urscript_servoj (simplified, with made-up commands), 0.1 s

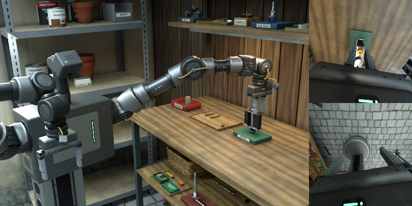R joints 138 29 -94 131 -74 44 -162, 351 -164 155, 0 0 -100, 0 -100 0, 110. L joints -44 140 -30 40 -21 83 -85, 469 763 154, 0 0 -100, -28 -96 0, 24. Torso joints 562. Base. Camera 1298 -552 679, -73 61 -30, 65 76 -4
right: servoj([2.4056, 0.4976, -1.6349, 2.2919, -1.2916, 0.7652, -2.8285])
right: rq_move(0)
left: servoj([-0.7753, 2.4415, -0.5241, 0.6962, -0.3595, 1.4411, -1.4874])
left: rq_move(198)
set_torso([0.562])
set_base([0.000, 0.000, 0.0000])

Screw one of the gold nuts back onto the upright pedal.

left: servoj([-0.8240, 2.4417, -0.4740, 0.6286, -0.5638, 1.4689, -1.1523])
set_base([0.000, 0.000, 0.0004])
